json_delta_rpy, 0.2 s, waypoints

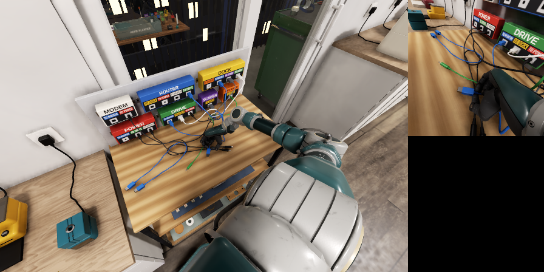R 398 -398 -1, -18 39 -90, 92 39 -1, 1, tips 18 35 106, 19 58 108, 6 43 74, -10 40 66, -21 39 59. Base. Head -46 52. Camera 104 -60 672, 43 -44 -79, -72 -70 0

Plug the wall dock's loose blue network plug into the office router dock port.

{"arm": {"position": {"x": -0.6, "y": 0.2, "z": -0.7}, "rotation": {"roll": 0.0, "pitch": 0.1, "yaw": 0.0}, "grip": 0.00, "thumb": {"thumb_x": 0.0, "thumb_y": 0.8, "thumb_z": -0.1}, "index": {"index_x": -0.1, "index_y": -3.0, "index_z": 0.0}, "middle": {"middle_x": 0.0, "middle_y": 0.1, "middle_z": 0.2}, "ring": {"ring_x": -0.1, "ring_y": 0.1, "ring_z": -0.5}, "little": {"little_x": 0.3, "little_y": 0.0, "little_z": 0.0}}, "base": {"forward": 0.0, "left": 0.1, "turn_left": 0.0}}
